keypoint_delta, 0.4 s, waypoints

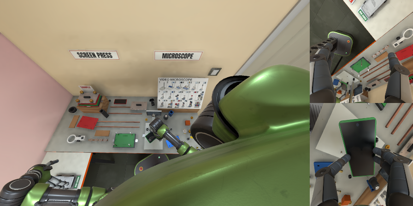R -1 889 234, -24 94 24, -60 -33 73, 53, tips 0 -35 145, 12 35 147, -12 35 147. L -526 690 -32, 0 100 0, -66 0 75, 126, tips 0 75 145, 12 -74 147, -12 -74 147. Base. Camera 1021, 0 85 52, 100 0 0

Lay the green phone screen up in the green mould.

R315464495464490463532521471t500512498i500490498m500490498 L500500500 B500500500
